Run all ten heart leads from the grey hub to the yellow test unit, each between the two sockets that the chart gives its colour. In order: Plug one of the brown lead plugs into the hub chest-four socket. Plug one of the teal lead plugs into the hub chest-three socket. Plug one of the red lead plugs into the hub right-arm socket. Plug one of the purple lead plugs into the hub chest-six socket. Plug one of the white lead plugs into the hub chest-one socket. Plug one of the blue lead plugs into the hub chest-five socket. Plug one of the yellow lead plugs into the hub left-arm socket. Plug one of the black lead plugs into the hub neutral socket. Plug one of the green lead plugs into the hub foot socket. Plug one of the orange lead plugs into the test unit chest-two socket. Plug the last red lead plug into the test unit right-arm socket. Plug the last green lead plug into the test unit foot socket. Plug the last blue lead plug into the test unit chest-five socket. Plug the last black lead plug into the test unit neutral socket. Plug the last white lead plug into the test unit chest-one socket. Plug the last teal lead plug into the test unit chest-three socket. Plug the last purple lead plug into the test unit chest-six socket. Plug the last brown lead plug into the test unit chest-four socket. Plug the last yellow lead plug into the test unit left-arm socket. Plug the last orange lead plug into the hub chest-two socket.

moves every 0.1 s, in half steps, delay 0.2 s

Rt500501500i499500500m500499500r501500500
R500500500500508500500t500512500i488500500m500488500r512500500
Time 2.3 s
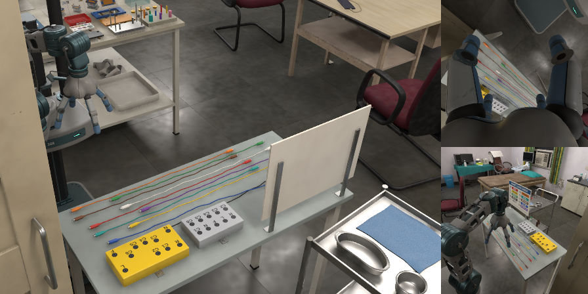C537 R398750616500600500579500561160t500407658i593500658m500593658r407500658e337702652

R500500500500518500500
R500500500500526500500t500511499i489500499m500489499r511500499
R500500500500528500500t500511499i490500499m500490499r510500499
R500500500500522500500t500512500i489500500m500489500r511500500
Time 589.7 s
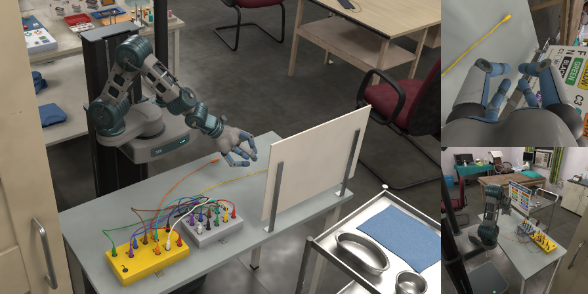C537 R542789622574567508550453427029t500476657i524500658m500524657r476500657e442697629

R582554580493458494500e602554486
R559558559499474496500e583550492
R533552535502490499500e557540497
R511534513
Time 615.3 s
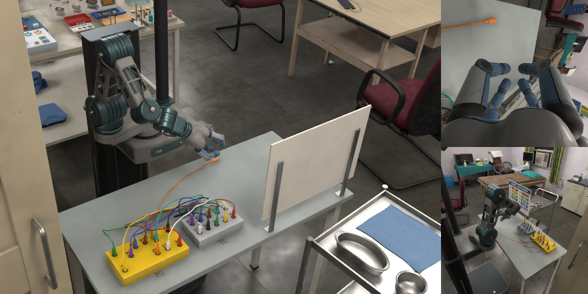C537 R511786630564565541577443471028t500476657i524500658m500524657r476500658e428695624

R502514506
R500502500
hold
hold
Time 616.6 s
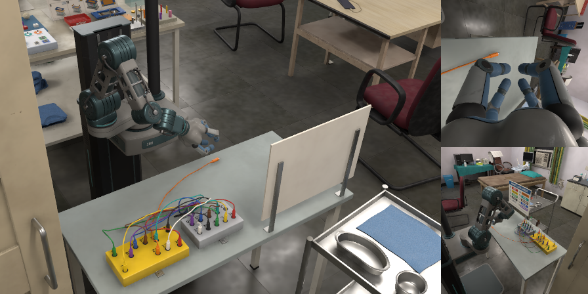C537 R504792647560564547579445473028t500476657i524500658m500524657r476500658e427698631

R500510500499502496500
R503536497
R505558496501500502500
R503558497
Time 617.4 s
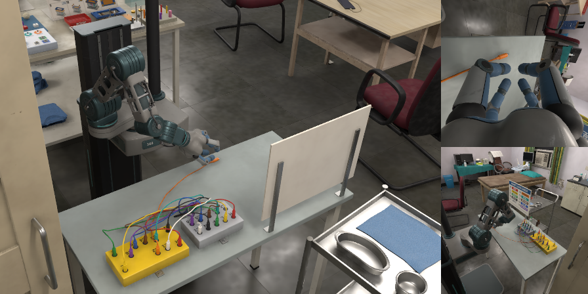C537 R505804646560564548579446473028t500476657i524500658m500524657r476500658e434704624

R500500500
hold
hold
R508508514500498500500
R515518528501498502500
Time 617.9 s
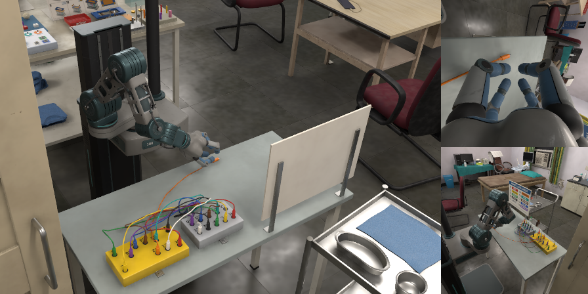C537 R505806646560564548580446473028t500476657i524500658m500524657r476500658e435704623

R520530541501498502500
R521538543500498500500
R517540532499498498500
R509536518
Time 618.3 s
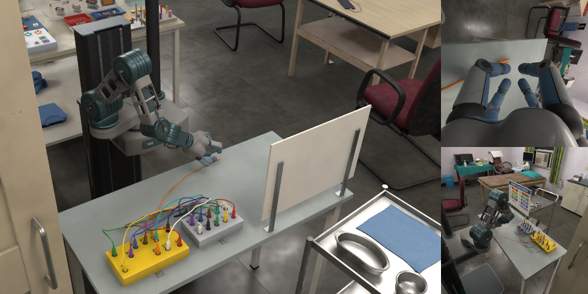C537 R508809651559565549580447473028t500476657i524500658m500524657r476500658e440706624

R503528507
R501520502
R500512500
Rt500505500i495500500m500495500r505500500
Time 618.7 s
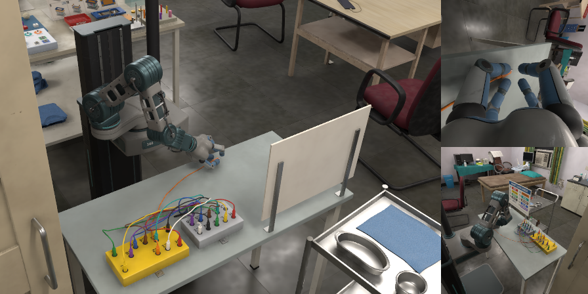C537 R510817656559564549580446474028t500476657i524500658m500524657r476500658e448711622

R500506500
R500508500t500504501i495500500m500495500
Rt500499501r499500501
R500508500t500503499i495500498m500495498r504500499
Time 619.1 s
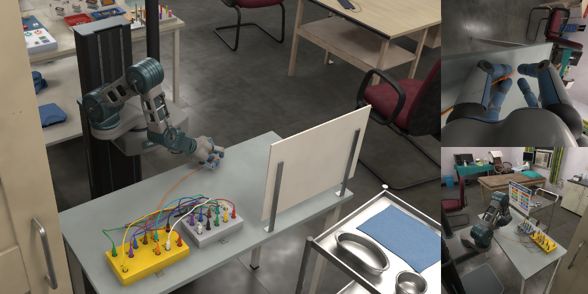C537 R510818656559564549580446474021t500481657i521500658m500521658r481500657e449713622

Ri495500498m500495498r505500499
Rr505500498
hold
hold
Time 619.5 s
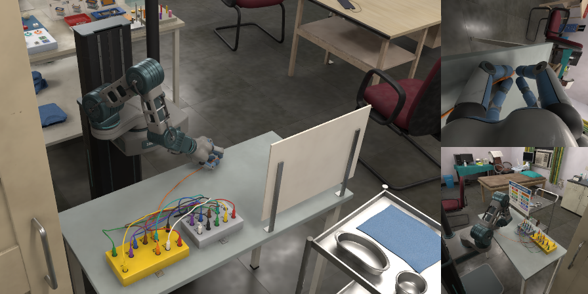C537 R510818656559564549580446474014t500483657i516500656m500516656r483500657e449713621

hold
R500502500
R500498500
R500490500
R498482501
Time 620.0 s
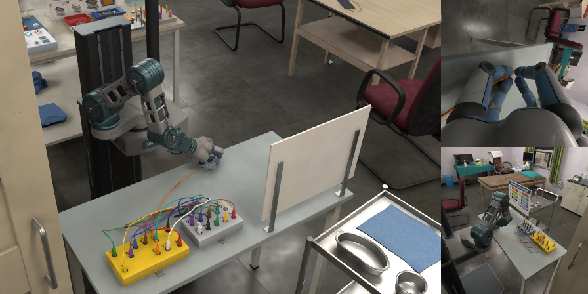C537 R510818656559564549580446474013t500483657i514500656m500514656r482500657e449713622

R498470501
R500466500e474476516
R500476500e481484512
Re491494505
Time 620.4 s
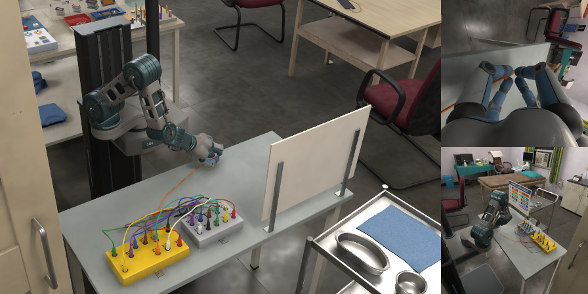C537 R510814656559564549580446474013t500482657i514500656m500514656r482500657e447710623

hold
hold
hold
R501482485496508501500
R499466468493518505500
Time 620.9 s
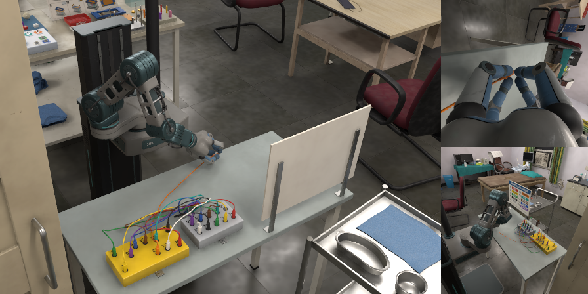C537 R510812656559564549580446474013t500482657i514500656m500514656r482500657e444708625

R496462456493532509500t500503498i498500499m500499499r505500498
R497470452493544516500t500502499i497500499m500498499r503500499e443458552
R500476449494550517500t500497501i503500502m500504502r496500502e439466560
R498478451493552516500t500500501i499500500m500499500r499500500
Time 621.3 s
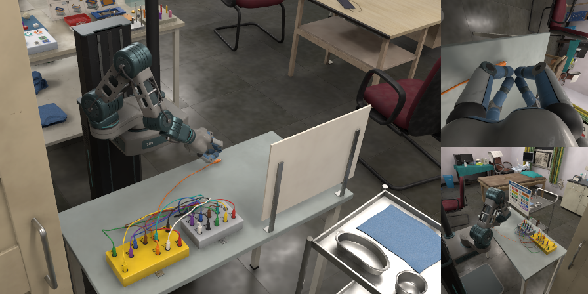C537 R510807650562568539578448466010t500485656i514500656m500514655r486500655e438702630

R498480451494552513500t500503499i495500498m500495498r505500498
R501482452496552512500t500506497i492500496m500492496r508500496
R500486455496552512500t500498501i503500502m500504502r496500502
R501486457495554508500t500499501i500500501m500501501r498500501
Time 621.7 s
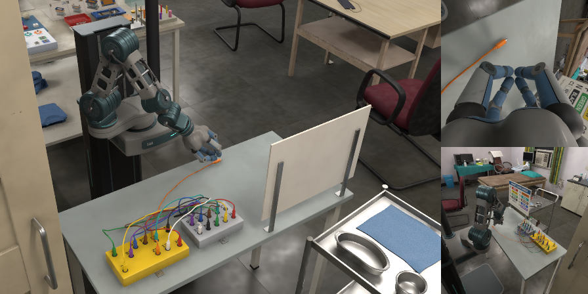C537 R509802639564576513567454441009t500485656i512500656m500513655r486500655e427695641

R502488456496554506500
R502490456495554504500t500504498i495500497m500494497r505500498
R502490456494554502500t500499501i504500501m500502501r498500502
R502490456494554500500
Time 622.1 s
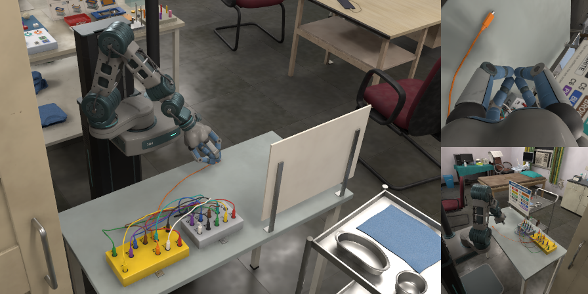C537 R509799629559580488543457421009t500485656i512500656m500514656r486500656e424693646

R502492456493554498500m500503502
R502494454492554497500e549506505
R505496462492546497500t500499500e551504500
R504500477495526498500
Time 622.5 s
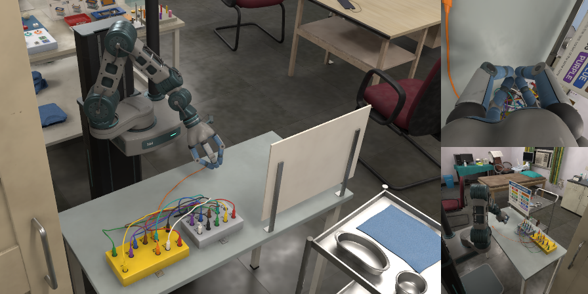C537 R509797618549579464510454412011t500485657i515500657m500515657r485500657e428694649

hold
hold
hold
R500498500500498500500t500499500i502500500m500502500r498500500
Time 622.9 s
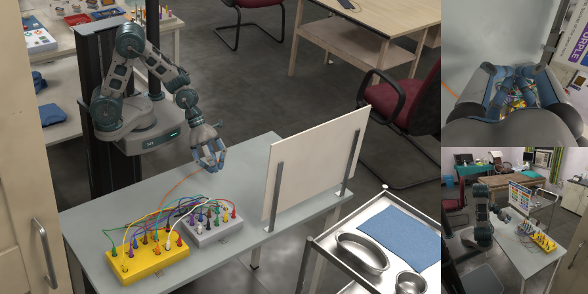C537 R509797613542577452490451413013t500484657i515500657m500516658r484500658e434695649

R499482503500488500500t500492500i509500500m500508500r492500500
R498468505501476502500i508500500r492500500
R498462516501462502500
R496464527503454501500
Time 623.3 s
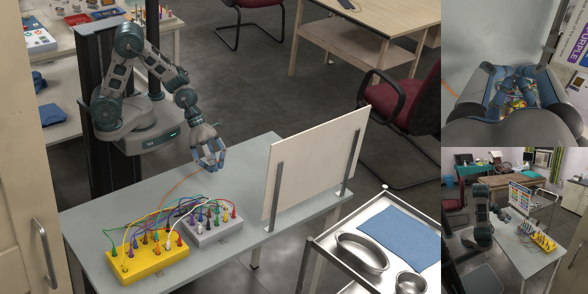C537 R509795613543577453493451413017t500482657i518500657m500518658r482500658e432694649

R495478536504450499500
R494492541504448499500
R494504541503448497500
R496510540503448497500e483502506
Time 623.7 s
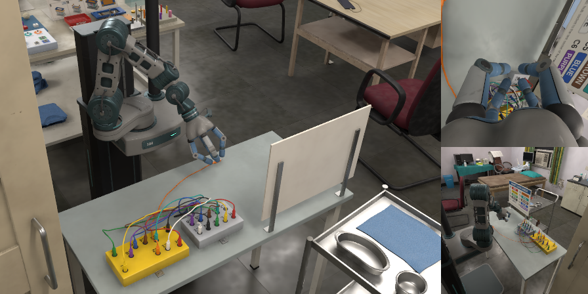C537 R509789619555578469520452415029t500476657i524500657m500524658r476500658e419691647

R495516538504448494500e499506503
R495518538504448494500e512510491
R498520535505450492500e521512477
R498524533505450492500
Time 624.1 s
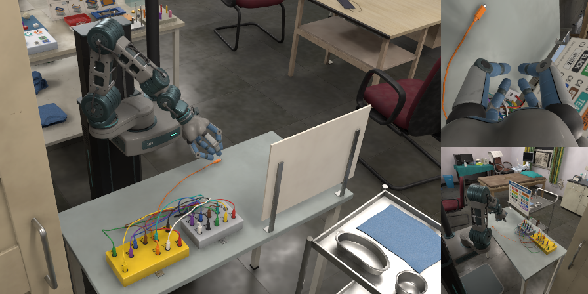C537 R508790628564577493549452427029t500476657i524500657m500524658r476500658e415692647

R496526534507450491500
R498530535507448491500
R498536535508450488500
R498540533508454486500
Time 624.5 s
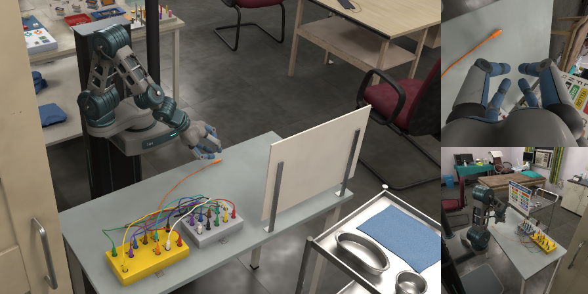C537 R507795636566573518569451447029t500476657i524500657m500524658r476500658e421694640

R497542527506466489500
R499538520506478493500
R498524511504488499500
R500510504502496499500
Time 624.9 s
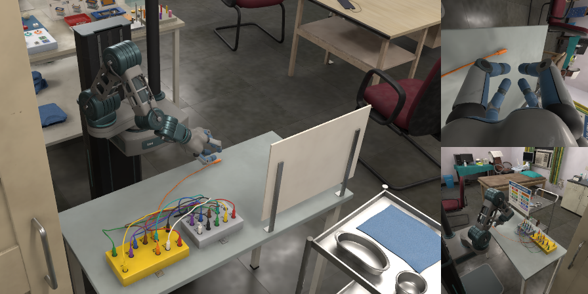C537 R507802643562566542578446468029t500476657i524500657m500524658r476500658e432702627

hold
R500502500
hold
hold
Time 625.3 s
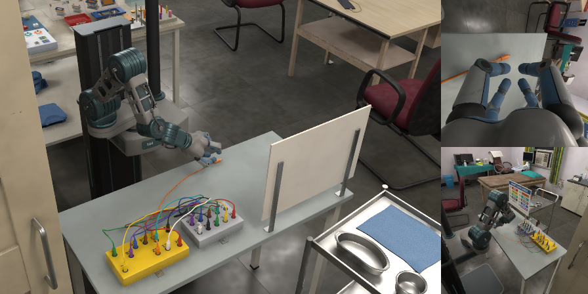C537 R507805645561564546579446471029t500476657i524500657m500524658r476500658e435705624

hold
R507508512
R515518527501498502500
R520530540e535518508
R522538541e540524508
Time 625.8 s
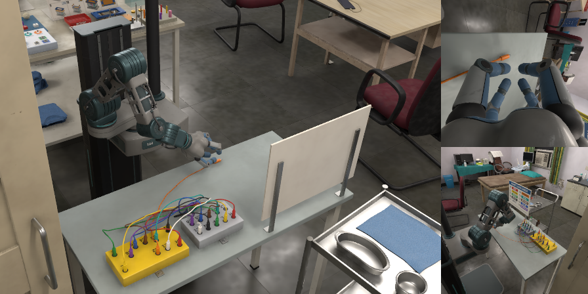C537 R507806646561564546579446471029t500476657i524500657m500524658r476500658e436705624

R514540531
R508536516499502498500
R502528506
R499520503
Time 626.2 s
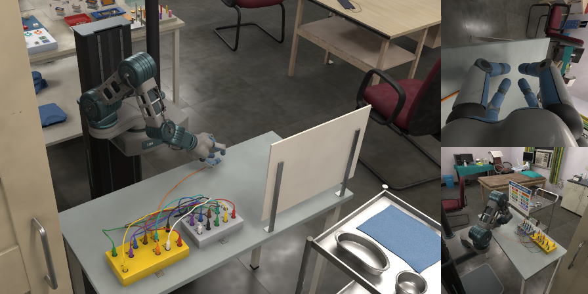C537 R511813653560565547580447472029t500476657i524500657m500524658r476500658e444710625

R500510500
R500506500t500504500i496500500m500495500r505500500
R500506500
R500508500t500503501i496500500m500495500r504500500
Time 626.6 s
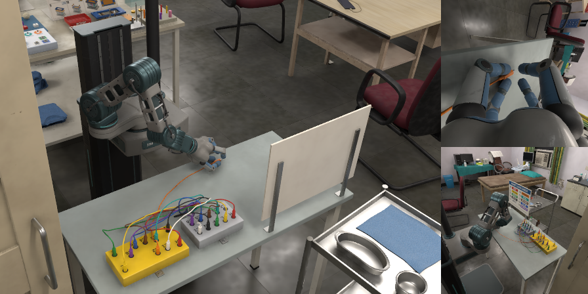C537 R512818654561564547579446471028t500477657i524500657m500524658r477500657e447713624

Rt500503501i495500500m500495500r499500500
R502506499t500499501i499500500m500499500r500500501
R502508499t500501499i497500498m500496498r504500498
Rt500500499
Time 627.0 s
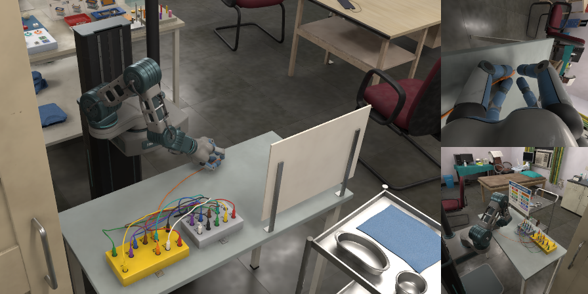C537 R512818654561564547579446471017t500482657i519500657m500518658r482500657e447713623

hold
Rr503500499
R499506498
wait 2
R499502498
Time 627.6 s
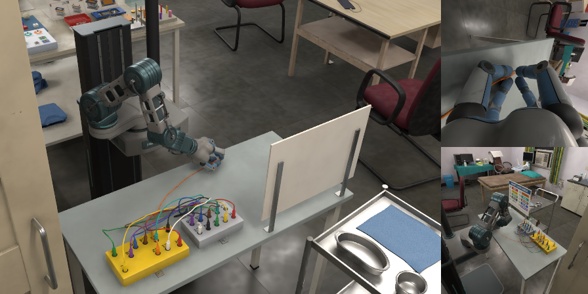C537 R512818654561564547579446471013t500482656i516500655m500515656r483500656e447714623

R499498498
R500490500
R500482500
R500470500
R500466500
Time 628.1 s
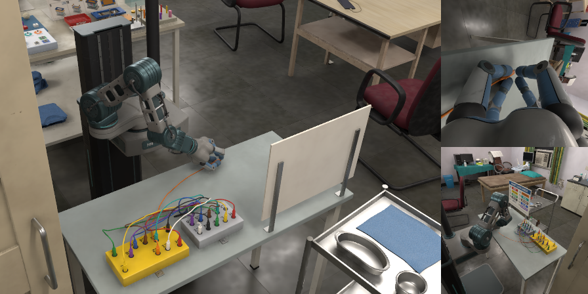C537 R512818654561564547579446471014t500481657i516500655m500515656r482500657e447713624

R500476500
hold
hold
hold
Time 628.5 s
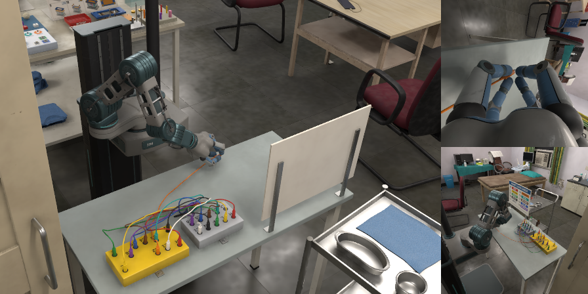C537 R512812654561564546579446471015t500481657i516500655m500515656r482500657e443708626

R498484490498504501500
R497470475495512504500
R497466465494524507500
R498472460494534511500
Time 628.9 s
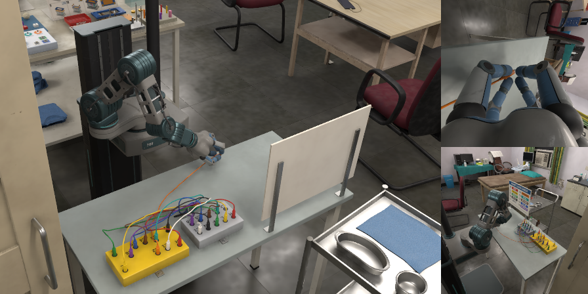C537 R512810653561565545579446470015t500481657i516500655m500515656r482500657e442707626

R498476460494540513500t500502499i499500500m500499499r504500498
R498480460495540515500t500503499i498500500m500498499r505500498
R498484460496540512500i497500499m500497498r506500497
R500486461496540512500t500504498i497500498m500497498r507500497
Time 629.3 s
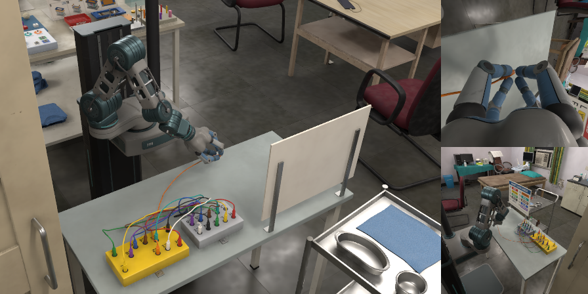C537 R511804644565572526573451453014t500481657i516500655m500514655r483500657e433699634

R499486464497542510500t500505498i496500498m500496498r508500496
R500486466497542510500i496500498m500496498r509500496
R500488466497542508500t500505498m500497499
R500490466497542508500e487496528
